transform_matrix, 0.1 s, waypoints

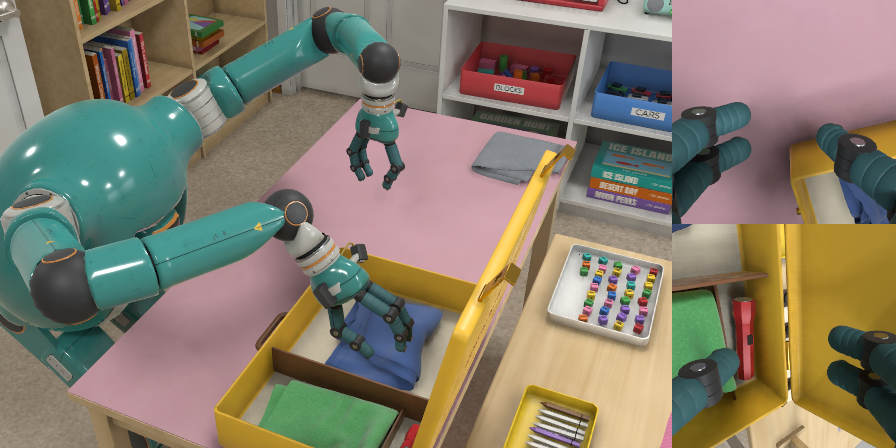R 684 -195 182, 63 -2 -77, 77 -1 63, 52, tips 0 -36 146, 12 34 147, -12 34 147. L 503 229 179, -1 0 -100, 94 -34 -1, 39, tips 0 28 146, 12 -28 147, -12 -27 146. Base. Camera 972 -975 978, -34 74 -58, 91 41 -1
right matrix: 0.024 0.775 0.632 0.684 1.000 -0.014 -0.021 -0.195 -0.008 0.632 -0.775 0.182; gripper: 0.052; thumb: 0.000 -0.036 0.146; index: 0.012 0.034 0.147; middle: -0.012 0.034 0.147
left matrix: 0.340 0.940 -0.008 0.503 0.940 -0.340 -0.005 0.229 -0.007 -0.006 -1.000 0.179; gripper: 0.039; thumb: 0.000 0.028 0.146; index: 0.012 -0.028 0.147; middle: -0.012 -0.027 0.146
base: 0.000 0.000 0.000

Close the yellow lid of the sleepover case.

right matrix: 0.020 0.724 0.689 0.693 1.000 -0.010 -0.017 -0.180 -0.006 0.689 -0.724 0.215; gripper: 0.054; index: 0.012 0.035 0.147; middle: -0.012 0.035 0.147
left matrix: 0.343 0.939 -0.008 0.503 0.939 -0.343 -0.005 0.229 -0.007 -0.006 -1.000 0.179; thumb: 0.000 0.030 0.146; index: 0.012 -0.027 0.147; middle: -0.012 -0.028 0.146
